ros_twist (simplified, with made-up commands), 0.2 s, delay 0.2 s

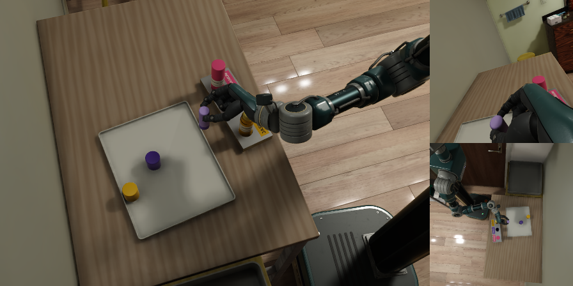R 526 -256 985, 86 -1 -50, -1 -100 -1, 11, tips 15 29 124, 16 64 125, 7 45 63, -10 41 56, -22 41 51. Camera 615 297 1896, -9 -45 -89, -99 16 2

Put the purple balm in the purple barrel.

twist: {linear: {x: -0.154, y: -0.153, z: 0.030}, angular: {x: 0.00, y: -0.01, z: -0.12}}
gripper: {position: 0.000}
thumb: {thumb_x: 0.000, thumb_y: 0.000, thumb_z: 0.000}
index: {index_x: 0.000, index_y: 0.000, index_z: 0.000}
middle: {middle_x: 0.000, middle_y: 0.000, middle_z: 0.000}
ring: {ring_x: 0.000, ring_y: 0.000, ring_z: 0.000}
little: {little_x: 0.000, little_y: 0.000, little_z: 0.000}
